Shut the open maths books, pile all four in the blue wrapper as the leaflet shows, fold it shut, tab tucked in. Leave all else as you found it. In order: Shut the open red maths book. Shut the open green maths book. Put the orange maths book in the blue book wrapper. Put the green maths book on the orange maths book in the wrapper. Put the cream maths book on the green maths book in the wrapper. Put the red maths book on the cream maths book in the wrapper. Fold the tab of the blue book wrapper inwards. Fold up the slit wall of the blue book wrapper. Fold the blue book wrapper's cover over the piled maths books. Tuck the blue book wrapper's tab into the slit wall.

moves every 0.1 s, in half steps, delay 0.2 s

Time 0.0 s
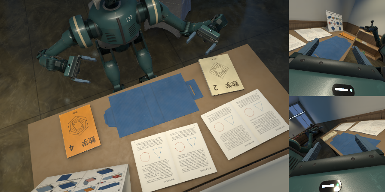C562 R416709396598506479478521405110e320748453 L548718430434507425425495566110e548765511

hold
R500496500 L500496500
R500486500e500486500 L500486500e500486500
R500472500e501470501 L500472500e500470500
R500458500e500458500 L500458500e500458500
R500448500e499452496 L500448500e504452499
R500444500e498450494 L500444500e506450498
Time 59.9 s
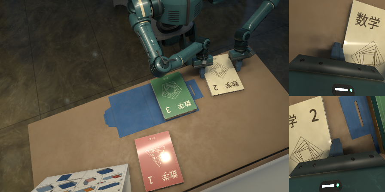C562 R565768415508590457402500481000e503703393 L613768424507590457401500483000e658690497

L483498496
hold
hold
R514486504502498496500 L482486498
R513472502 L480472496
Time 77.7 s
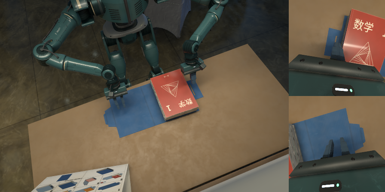C562 R439751360514588454405500470022e362677402 L544750395512592462405500470000e578690479

R406508466503500500500 L506504500505498503500
R417508473 L503504500505500503500
R433506479501500501500 L503502500504500502500
R451502484 L501502499504500502500
R474500491
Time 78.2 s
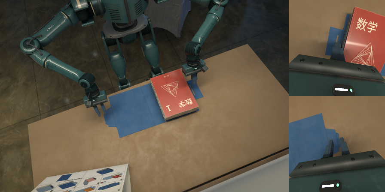C562 R416752352514589456405500469022e348678413 L545751395510594466405500469000e578690478

R492500497 L500500500
hold
hold
hold
hold
R503528495e513502488 L497532500e497506497
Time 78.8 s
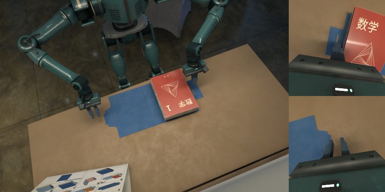C562 R413753351514589456405500470022e346678414 L545751395510594467405500470000e578690478

R506554489 L492560500500502497500e492518491
R506560486503498500500 L490570498e489524488
R505548490 L492556500
R502534496 L494540500
R501526499 L496530501
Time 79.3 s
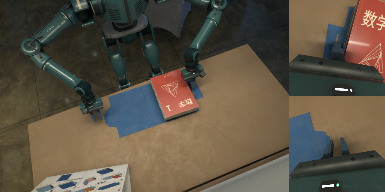C562 R414763348514590458405500469022e351680410 L544763394511594467405501470000e576694476

R500520500 L497520500
R500518500 L499516501
R500512500 L500512500
L500510500
L500510500
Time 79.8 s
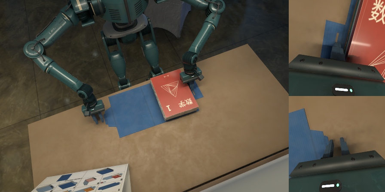C562 R414768348514589457405500469022e352683409 L543768395511594467405500470000e575696475

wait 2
R505504503
R511502503
R515502505
R515502505
R510502502
R510502502
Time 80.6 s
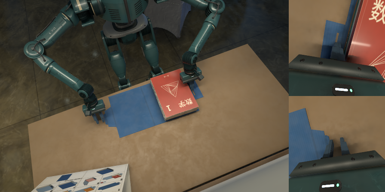C562 R415768349514589457405500469021e353683409 L543768395511594467405501470000e575696475

hold
hold
R507498502
R506494500
R507486502
R510480502
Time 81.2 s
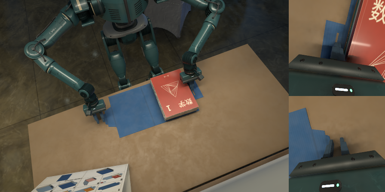C562 R415767349513589457405499469021e353683409 L543768395511594467405501470000e575696475

R514476504
R517472504
R521470505
R524472506
R520476504502498493500
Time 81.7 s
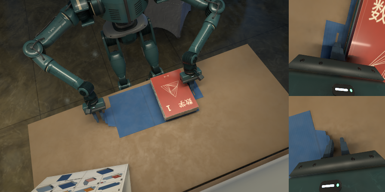C562 R417762349513589457405499469021e352681409 L543768395511594467405501470000e575696475

R514482504504498486500
R513506502505500482500e493498507
R517530504505500479500
R514546504505500485500
R507548505503500492500
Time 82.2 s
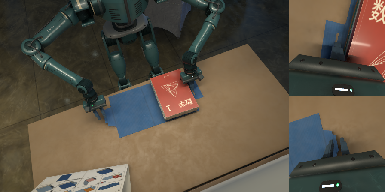C562 R421760351524589460406511469022e351680410 L543768395511594467405501470000e575696475

R508528500502500496500
R513510502500500500500
R513500502495500512500
R508500503493500525500
R508498503490500531500
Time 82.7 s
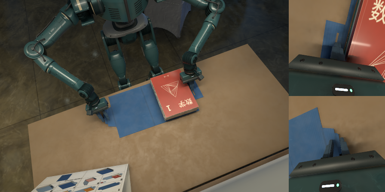C562 R423766351524589460406512469022e353683409 L543768395511594467405501470000e575696475

R508498503491500532500e540496473
R508498503491498532500e544492471
R511500503490498531500
R514498504490498528500
R514500504493498522500
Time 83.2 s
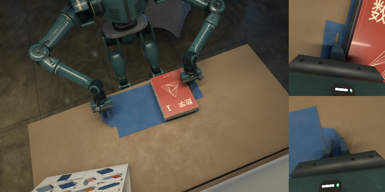C562 R424765352501588453406485469022e363682402 L543768395511594467405501470000e575696475

R515500505496498517500
R515502505
R514506504503500492500
R511508503508500476500
R508508503510500467500
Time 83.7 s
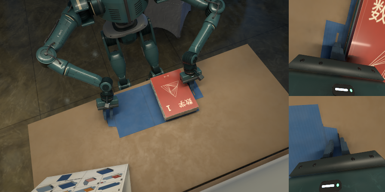C562 R427766353489585449409471470022e369683399 L543768395511594467405500470000e575696475

R507508502512500465500
R506510500510500472500
R501508499507500481500
R495498497505500482500
R486486494508500479500
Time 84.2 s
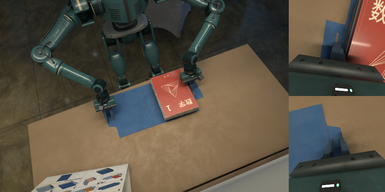C562 R428767353512589456405497469022e360684404 L543768395511594467405501470000e575696475

R479488492508500476500e460486525
R479496492509500474500
R488506495510500475500
R496510498507500478500
R501508499504500486500
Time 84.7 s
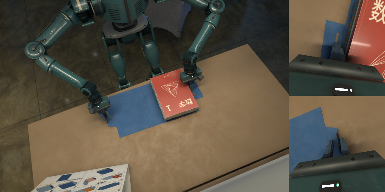C562 R424765352531588463407520469022e352683410 L543768395511594467405501470000e575697475

hold
hold
hold
hold
hold
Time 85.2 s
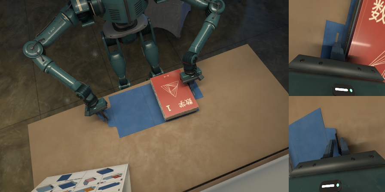C562 R424766352536586464408526470022e351684411 L543768395511594467405501470000e575697475

R501502499
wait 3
R510500502502500496500
R518498505503500495500
R518492505503500495500
R514486504500500500500
R522480507497498511500
